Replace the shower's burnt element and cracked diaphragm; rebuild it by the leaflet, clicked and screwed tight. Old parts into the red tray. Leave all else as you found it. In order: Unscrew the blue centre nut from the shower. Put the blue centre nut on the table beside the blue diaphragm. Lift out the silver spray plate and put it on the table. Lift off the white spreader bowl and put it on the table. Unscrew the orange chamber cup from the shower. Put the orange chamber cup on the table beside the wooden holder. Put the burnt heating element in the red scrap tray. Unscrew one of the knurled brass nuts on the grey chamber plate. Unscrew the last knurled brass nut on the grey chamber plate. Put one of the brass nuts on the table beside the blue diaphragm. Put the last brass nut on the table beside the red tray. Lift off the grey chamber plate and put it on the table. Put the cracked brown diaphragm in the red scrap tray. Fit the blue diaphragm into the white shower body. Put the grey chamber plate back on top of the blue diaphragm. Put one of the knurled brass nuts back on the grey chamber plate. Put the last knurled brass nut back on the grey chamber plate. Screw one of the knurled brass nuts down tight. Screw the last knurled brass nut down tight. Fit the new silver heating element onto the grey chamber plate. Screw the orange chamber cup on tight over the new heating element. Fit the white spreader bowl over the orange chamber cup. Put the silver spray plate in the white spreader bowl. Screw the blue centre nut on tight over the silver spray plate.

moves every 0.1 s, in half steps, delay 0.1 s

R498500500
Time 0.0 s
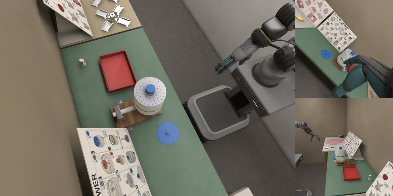C567 R581629338500600500408500461081t513490603i520589604m505590605e679581373

hold
Ri501500500
Rm501500500
Ri502500500m502500500
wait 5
B502498500
B507493500
B514485500
B522477500
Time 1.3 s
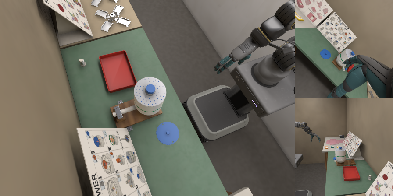C567 R579628339500600500408500461081t513490603i520589604m505590605e678581373

B529470499
B535464499
B539458499
B544454500
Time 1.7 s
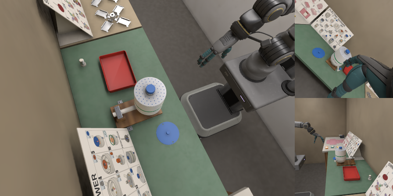C567 R565629345500600500408500461081t513490603i520589604m505590605e663581379

B547450500
B549448500
B550447499
B550448499
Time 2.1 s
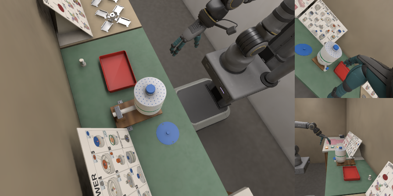C567 R537629358500600500408500461081t513490603i520589604m505590605e638581390

B548449499
B546452499
B542456499
B537461500
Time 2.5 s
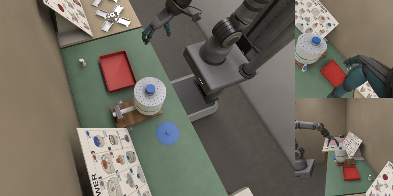C567 R511629369500600500408500462081t513490603i520589604m505590605e612581402

B531467500
B525474500
B518481500
B511489500
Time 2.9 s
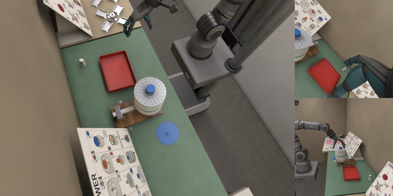C567 R494629377500600500408500462081t513490603i520589604m505590605e594581410

hold
hold
hold
hold
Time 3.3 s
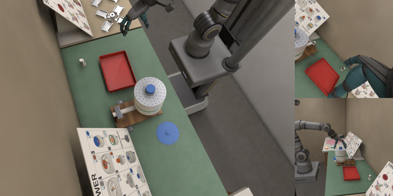C567 R493629377500600500408500462081t513490603i520589604m505590605e591581411

hold
R501486492t500504501i500493501m500496500
R503472480500498500500t500509501i500487501m500490500
R511464449500496500500t500511501i500486501m500488500
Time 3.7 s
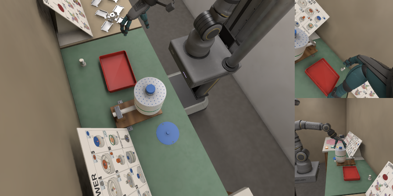C567 R493627377500600500408500462081t513492604i520584605m505587605e591581411

R519466420500494500500t500512500i500495500m500488500
R525476390500492500500t500504500i500496500m500495500
R529486373500490500500t500504500m500495500
R532500365500488500500t500506500
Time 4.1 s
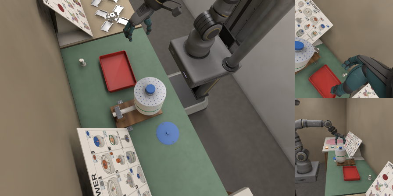C567 R496622362500600500409500458059t513503605i520574606m505575605e590581410

R533508363498488500500t501521499i499491500m500490499
R532518365498488500500t500503500i500499500m500498500
R532528369498490500500t500496500m500502500
R530536385498492500500
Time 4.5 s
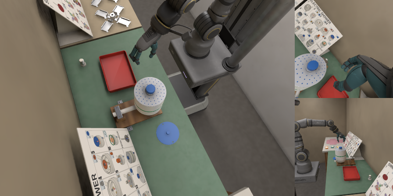C567 R502624337500600501412500452043t513514605i519570606m505569605e583580405

R525542404498492500500
R515542435i500501500
R507542463500496500500
R502528484t500499500
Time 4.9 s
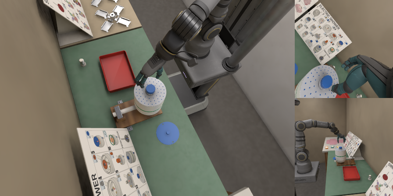C567 R507631321500600500414500448053t513507605i520572606m505573605e575579400

hold
hold
hold
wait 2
R498498502
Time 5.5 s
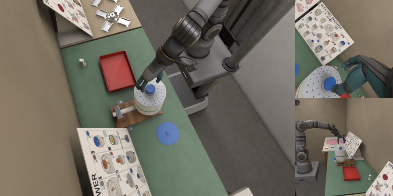C567 R507634319500600500415500448054t513506605i520572606m505573605e573579399

R496498503
hold
hold
hold
R501504504500532500500t500502500i500498500m500498500
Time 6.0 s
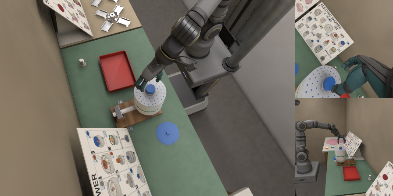C567 R507633320500600500415500448054t513506605i520572606m505573605e573579399

R507510507500566498500t500509500i500496500m500495500
R509516509500596500500t500501500i500499500m500498500
R509522509500608500500t500511499i500495499m500494499
R503526506500614502500t500497500i500501500m500501500
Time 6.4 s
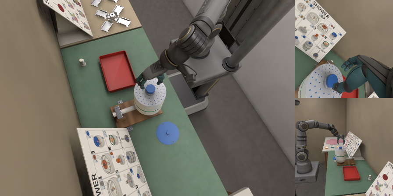C567 R508636321501600500401501486047t513511605i520570606m505570605e571579397

R502532502500616502500
R498534500502612500500
R500536502502602500500
R500536502502580500500
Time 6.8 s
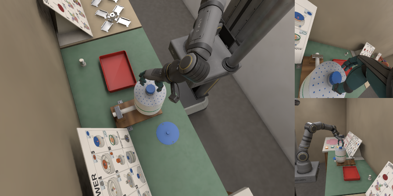C567 R509641321501600500416501553049t513509605i520570606m505570605e558584386

R500532502500556500500
R498522502500530500500
R498510502
hold
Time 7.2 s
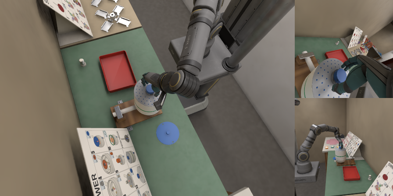C567 R509646321500600500437500578050t513508605i520571606m505570605e551589377

hold
Rt500502500i500498500m500497500
Rt500504500i500496500m500495500
Ri500496500m500495500
Rt500504500i500495500m500495500
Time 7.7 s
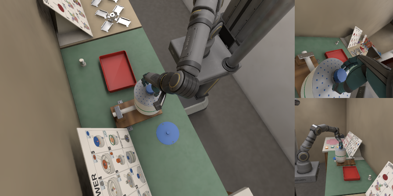C567 R509646321500600500437500578044t513511605i520568606m505567605e551590377

Rt500504500i500495500m500495500
Rt500504500i500495500m500495500
Rt500504500i500494500m500495500
Rt500505500i500494500m501500500
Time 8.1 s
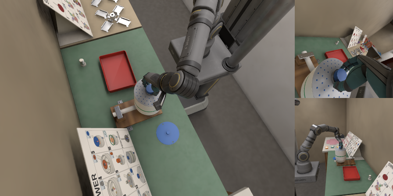C567 R509646321500600500437500578035t513515605i520562606m505562605e551590377

Rt500505500i500494500m500501500
Rt500501500i500498500m500499500
Rt500507498i500495498m500494498
Rt501515496i499490497m500491497
R500500500500498500500t501521494i499488497m500490497
R500498500500486500500
